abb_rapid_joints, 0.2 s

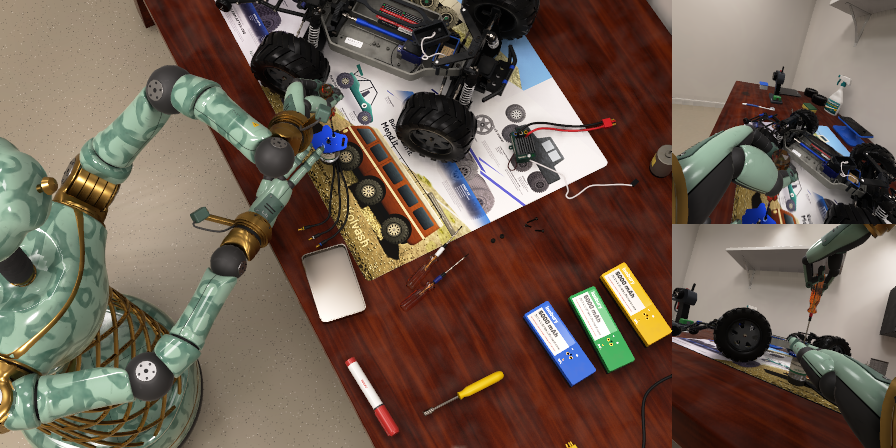R joints 87 -23 89 60 73 14 -131, 332 321 775, -21 70 -69, 58 65 48, 25, tips 46 87 63, 22 120 81, 4 130 85. L joints 148 36 46 77 -105 -117 172, 411 403 960, 58 59 -56, 77 -62 15, 0, tips 13 -35 103, 15 -41 103, 6 -39 51. Torso joints 421. Camera 682 -334 2443, -13 34 -93, 95 31 -2
T_ROB_R: MoveAbsJ [87.3,-22.9,88.7,59.8,73.4,13.9,-130.6], vmax, fine, tool0;
T_ROB_R: g_MoveTo 25.2;
T_ROB_R: Set_thumb [46.3,87.3,62.6];
T_ROB_R: Set_index [22.4,120.4,81.4];
T_ROB_R: Set_middle [3.8,129.6,85.1];
T_ROB_L: MoveAbsJ [148.4,36.4,46.2,77.4,-105.5,-116.6,172.2], vmax, fine, tool0;
T_ROB_L: g_MoveTo 0.0;
T_ROB_L: Set_thumb [13.3,-35.0,102.9];
T_ROB_L: Set_index [14.8,-41.5,103.5];
T_ROB_L: Set_middle [5.6,-38.8,51.2];
Set_torso [421.2];

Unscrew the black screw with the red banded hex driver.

T_ROB_R: MoveAbsJ [87.5,-23.0,88.6,59.6,74.4,14.0,-131.2], vmax, fine, tool0;
T_ROB_R: g_MoveTo 23.5;
T_ROB_R: Set_thumb [46.4,87.2,62.6];
T_ROB_R: Set_index [22.5,120.4,81.5];
T_ROB_R: Set_middle [2.8,125.7,90.1];
T_ROB_L: MoveAbsJ [149.3,35.8,44.3,77.6,-104.1,-115.5,172.7], vmax, fine, tool0;
T_ROB_L: Set_thumb [17.6,-66.0,83.9];
T_ROB_L: Set_index [19.8,-17.6,88.5];
T_ROB_L: Set_middle [5.5,-37.9,52.8];
